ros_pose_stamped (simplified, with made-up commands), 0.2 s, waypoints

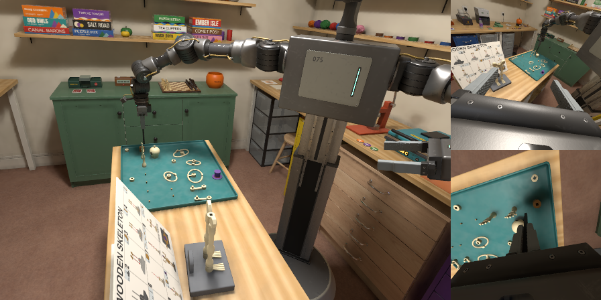R 186 -837 172, 0 0 -100, -73 -68 0, 7. L 526 182 467, -13 -95 -28, -99 13 0, 110. Base. Camera 1179 77 726, -81 -36 -45, -44 89 8
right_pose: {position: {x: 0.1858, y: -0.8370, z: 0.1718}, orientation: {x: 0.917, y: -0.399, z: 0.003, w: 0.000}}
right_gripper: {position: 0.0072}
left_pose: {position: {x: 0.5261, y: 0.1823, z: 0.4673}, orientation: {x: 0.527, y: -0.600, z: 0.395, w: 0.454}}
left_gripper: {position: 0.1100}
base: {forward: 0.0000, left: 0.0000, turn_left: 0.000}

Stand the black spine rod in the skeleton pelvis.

right_pose: {position: {x: 0.2160, y: -0.7862, z: 0.1725}, orientation: {x: 0.917, y: -0.399, z: 0.002, w: -0.001}}
right_gripper: {position: 0.0003}
left_pose: {position: {x: 0.5257, y: 0.1829, z: 0.4674}, orientation: {x: 0.528, y: -0.601, z: 0.395, w: 0.453}}
base: {forward: 0.0000, left: -0.0001, turn_left: 0.001}
